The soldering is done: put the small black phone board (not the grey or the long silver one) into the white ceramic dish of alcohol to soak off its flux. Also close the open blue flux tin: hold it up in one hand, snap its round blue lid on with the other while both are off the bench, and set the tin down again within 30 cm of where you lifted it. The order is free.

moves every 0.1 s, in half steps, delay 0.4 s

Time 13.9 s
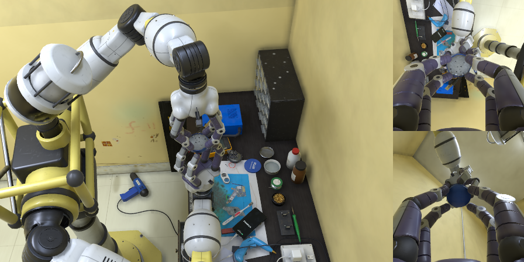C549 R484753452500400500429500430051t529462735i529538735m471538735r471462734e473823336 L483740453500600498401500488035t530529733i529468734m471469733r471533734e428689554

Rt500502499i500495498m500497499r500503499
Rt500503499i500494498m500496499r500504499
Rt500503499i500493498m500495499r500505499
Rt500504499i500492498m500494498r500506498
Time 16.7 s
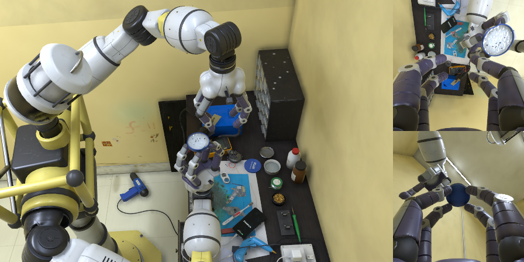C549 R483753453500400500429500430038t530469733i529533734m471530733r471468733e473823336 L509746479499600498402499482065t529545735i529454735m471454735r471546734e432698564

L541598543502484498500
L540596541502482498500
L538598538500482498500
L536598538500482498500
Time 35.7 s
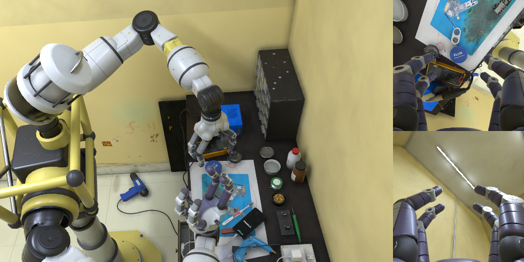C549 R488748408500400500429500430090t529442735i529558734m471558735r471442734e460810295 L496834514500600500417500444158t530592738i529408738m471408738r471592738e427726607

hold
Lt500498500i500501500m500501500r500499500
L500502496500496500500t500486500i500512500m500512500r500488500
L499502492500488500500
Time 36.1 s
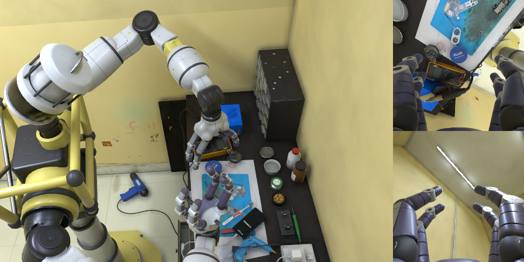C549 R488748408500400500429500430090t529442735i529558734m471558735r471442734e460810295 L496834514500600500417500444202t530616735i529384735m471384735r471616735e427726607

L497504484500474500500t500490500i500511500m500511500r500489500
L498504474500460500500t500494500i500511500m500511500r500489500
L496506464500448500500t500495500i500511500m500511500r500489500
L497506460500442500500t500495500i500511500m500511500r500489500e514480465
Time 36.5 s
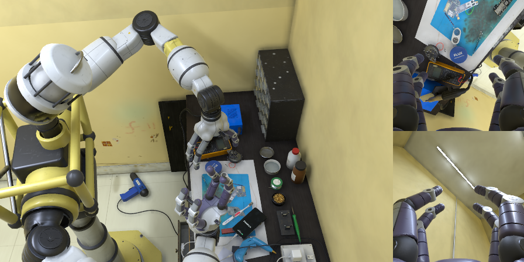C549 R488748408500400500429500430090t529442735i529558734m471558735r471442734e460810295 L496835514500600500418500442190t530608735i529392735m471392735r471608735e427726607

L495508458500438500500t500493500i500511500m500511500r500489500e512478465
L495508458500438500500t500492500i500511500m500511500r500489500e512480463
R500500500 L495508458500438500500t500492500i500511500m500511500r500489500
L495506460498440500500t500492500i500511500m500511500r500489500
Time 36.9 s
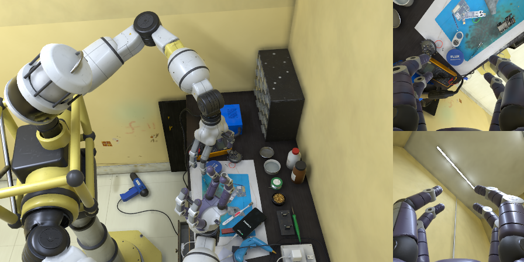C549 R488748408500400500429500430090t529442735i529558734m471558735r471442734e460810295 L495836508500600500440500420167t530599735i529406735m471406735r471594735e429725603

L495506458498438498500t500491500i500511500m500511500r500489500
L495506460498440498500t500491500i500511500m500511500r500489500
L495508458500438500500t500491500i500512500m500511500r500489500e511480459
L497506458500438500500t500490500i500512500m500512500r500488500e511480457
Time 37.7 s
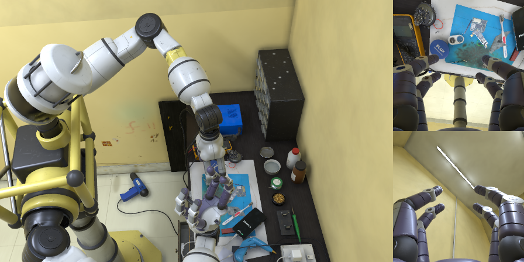C549 R488748408500400500429500430090t529442735i529558734m471558735r471442734e460810295 L493839491500600501528501404117t530576735i529434735m471434735r471566735e435718587

L495506458500440498500t500488499i500512484m500512484r500488484
L495508458500440500500t500488499i500513479m500513479r500487479
L495518456498438500500t500488491i500510485m500510485r500490485e505484448
L495532454498438500500t500489486i500503492m500503492r500497492
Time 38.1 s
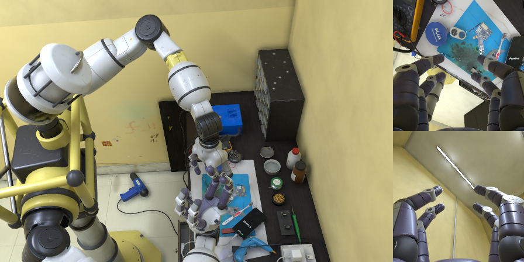C549 R488748408500400500429500430090t529442735i529558734m471558735r471442734e460810295 L492840482500600500567500426088t530563735i529449734m471449734r471551734e437713578

L493552453500442500500t500489482i500502498m500502498r500498498
L495568452500448498500t500490491i500502499m500503499r500497499
L496566462498460498500t500497505i500506498m500506498r500493498
L496546474498476498500t500501500i500500501m500500501r500500501
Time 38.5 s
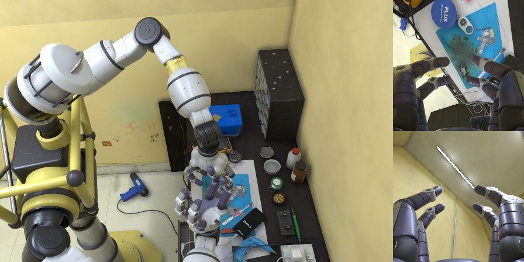C549 R488748408500400500429500430090t529442735i529558734m471558735r471442734e460810295 L491843473500600500593500464054t530546729i529466711m471466711r471534711e438710567

L499524488498488498500t500497491i500499500m500499500r500501500
Lt500497490i500498501m500497501r500503501
L500502502t500498495
hold
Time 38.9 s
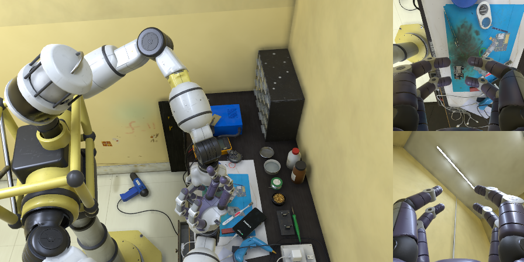C549 R488748407500400500429500430090t529442735i529558734m471558735r471442734e460810295 L490856464499600501600501498042t530537721i529469709m471469709r471530709e442712554

hold
hold
L500512498
L500528500
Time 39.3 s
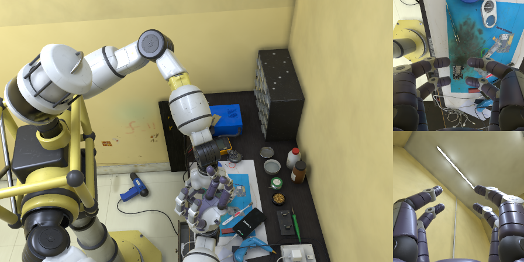C549 R488748408500400500429500430090t529442735i529558734m471558735r471442734e460810295 L490858463500600500600500501040t530533711i529467710m471467710r471533710e443713552

L500550500
L500560500
L498554500
L498542500
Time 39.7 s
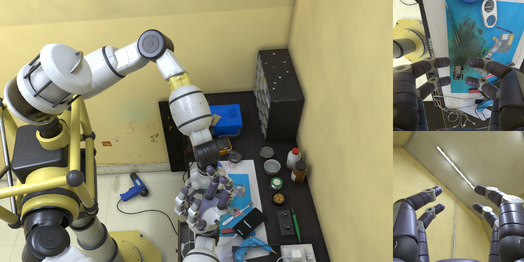C549 R488748408500400500429500430090t529442735i529558734m471558735r471442734e460810295 L490859463500600500600500500040t530533711i529467710m471467710r471533710e443714553

L500530500
L498524500t500495500i500505500m500506500r500495500
L496514500m500510500
L492512500m500505500e500498494
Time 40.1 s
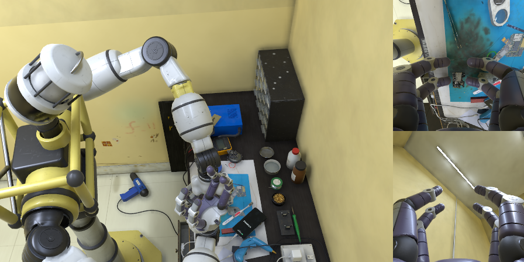C549 R488748408500400500429500430090t529442735i529558734m471558735r471442734e460810295 L490871463500600500600500500040t530533711i529467710m471467710r471533710e445720551

L490512499t500497501i500504501m500504501r500496501e500498494
L490512499t500497500i500504500m500499500r500500501e500500496
L490512501t500497500i500505500e500502496
L490512501t500496500r500499500
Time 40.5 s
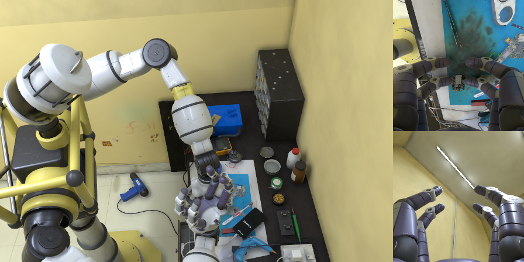C549 R488748408500400500429500430090t529442735i529558734m471558735r471442734e460810295 L489873463500600500600500500032t530529710i529471710m471472710r471530710e446722550

Lt500501500i500500501r500499500
Lt500500499i500501499m500503499r500496499
L492506500t500498498i500504498m500506498r500494498
L494498500t500497499i500505498m500507498r500492498
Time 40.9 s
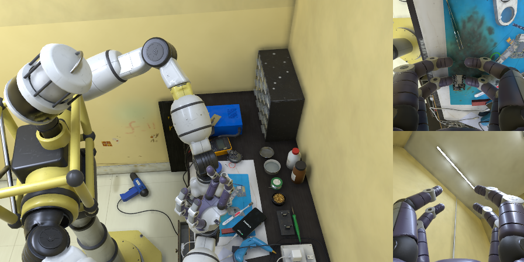C549 R488748408500400500429500430090t529442735i529558734m471558735r471442734e460810295 L489873463501600500600499501025t530526710i529475710m471472710r471532710e446720549

L496490502
L498482502
L500472500
L500468498
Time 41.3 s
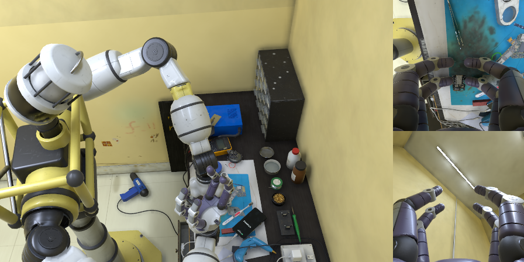C549 R488748408500400500429500430090t529442735i529558734m471558735r471442734e460810295 L488873463501600500600499501022t530525709i529478708m471473709r471531710e446720549

L500470498
L500476500
L500486502
hold
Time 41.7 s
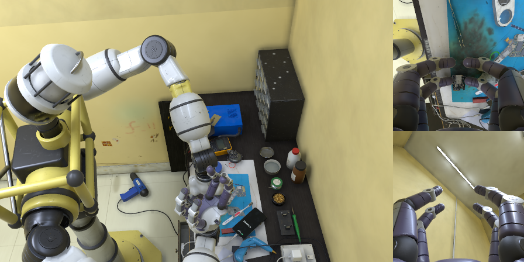C549 R488748408500400500429500430090t529442735i529558734m471558735r471442734e460810295 L488868463501600500600499500017t530523709i529480707m471473710r471531710e444717551

hold
hold
hold
hold
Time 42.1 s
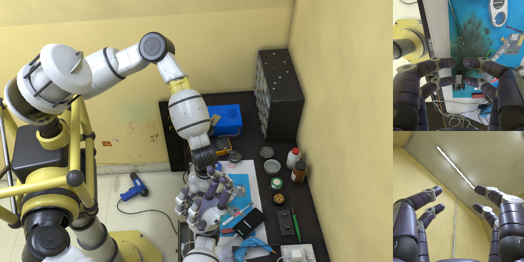C549 R488748408500400500429500430090t529442735i529558734m471558735r471442734e460810295 L487865463500600500600500500017t530523709i529480707m471473710r471531710e444716551

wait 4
L506488502
L510472505500504498500
L519448511500508496500
L527430518500512496500
L542422527501520492500
L552430531503528488500
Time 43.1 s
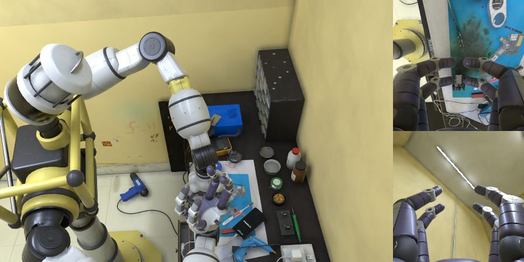C549 R488748408500400500429500430090t529442735i529558734m471558735r471442734e460810295 L488863463500600500600500500017t530523709i529480707m471473710r471531711e444716551

L556452534505532486500
L558472534505534484500
L556486534505534484500e491488517
L554486535507534482500e491488517
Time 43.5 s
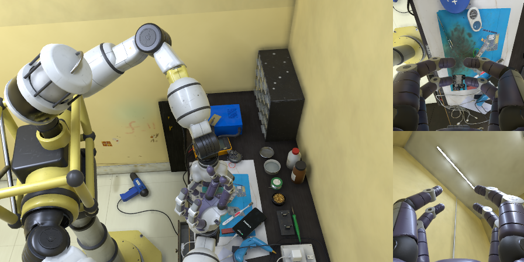C549 R488748408500400500429500430090t529442735i529558734m471558735r471442734e460810295 L495849468506600500599494489017t530523709i529480707m471473710r471531711e440710557

L552484533507534482500e491490521
L552486533505534482500
L554488533505534484500
L556488534507534482500
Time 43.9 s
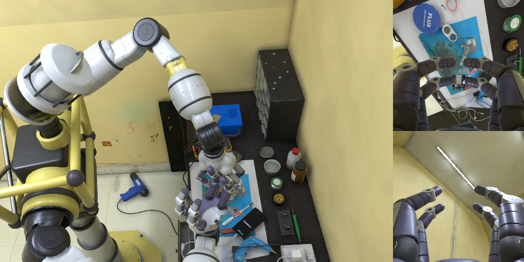C549 R488748408500400500429500430090t529442735i529558734m471558735r471442734e460810295 L507843475516599501592485464017t530523709i529481707m471473710r471531711e438707562

L556488536507532482500
L556490536509532483500
L560490538509532483500e493498522
L560492538511532483500
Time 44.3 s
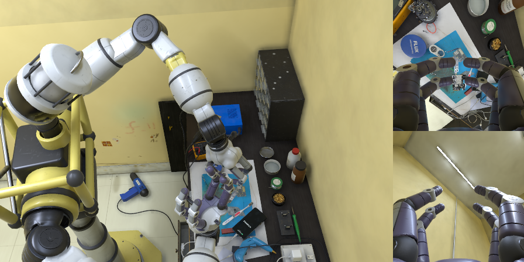C549 R488748408500400500429500430090t529442735i529558734m471558735r471442734e460810295 L519840482527596499578478442017t530523709i529481707m471473710r471531711e436706568

L562492538513532481500
L562496538513530481500
L564498540515530481500
L566498540515530481500e502520524
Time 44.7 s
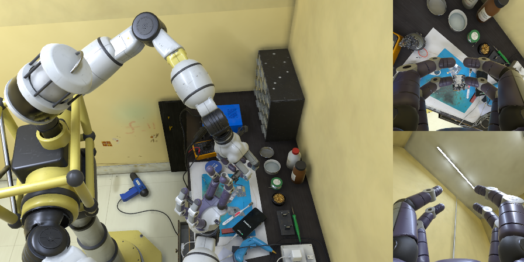C549 R488748408500400500429500430090t529442735i529558734m471558735r471442734e460810295 L533838490539592498556475421017t530523709i529481707m471473710r471531711e435707575

L564496538517530481500e504534534
L564498540515530479500
L566500540515528479500e500530530
L566502540515528479500e504544538
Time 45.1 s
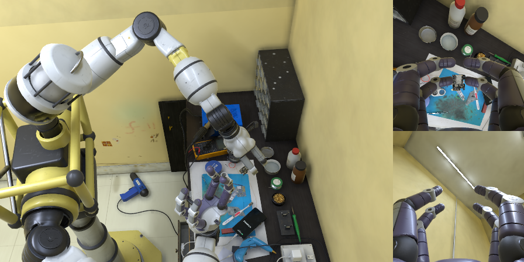C549 R488748408500400500429500430090t529442735i529558734m471558735r471442734e460810295 L545837497547588497536478410017t530523709i529481707m471473710r471531711e435709578

L568510536517530481500e506550534
L570524534515530481500e511550523
L567546522513526481500e517570517
L557560512511518485500e521584511
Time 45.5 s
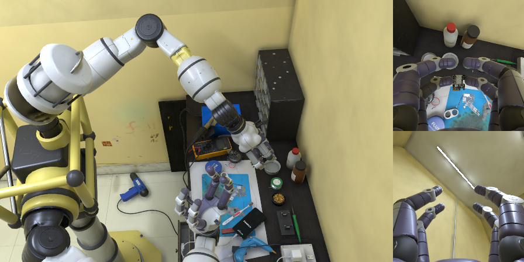C549 R488748408500400500429500430090t529442735i529558734m471558735r471442734e460810295 L558836505557582496513486402017t530523709i529481707m471473710r471531711e435716584

L540558504509510489500e518566501
L524536498505504490500e512538495
L506514496e504514498
L500506500
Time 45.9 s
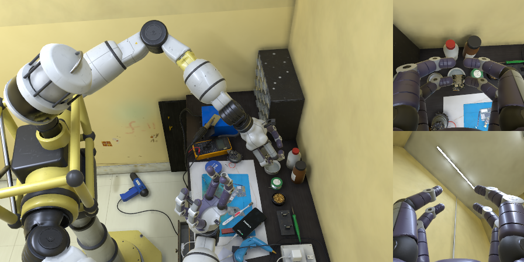C549 R488748408500400500429500430090t529442735i529558734m471558735r471442734e460810295 L574844511565576492491497400017t530523709i529481707m471473710r471531711e439731589

hold
L500502498
hold
hold
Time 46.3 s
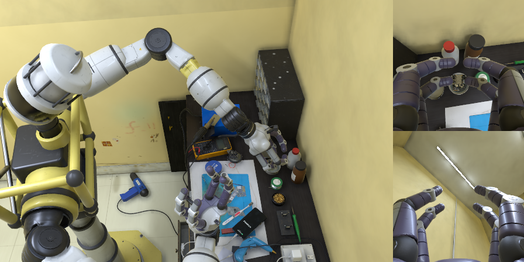C549 R488748408500400500429500430090t529442735i529558734m471558735r471442734e460810295 L577848511568573493489500401017t530523709i529481707m471473710r471531711e441736588

hold
hold
L500500500500502500500
hold
hold
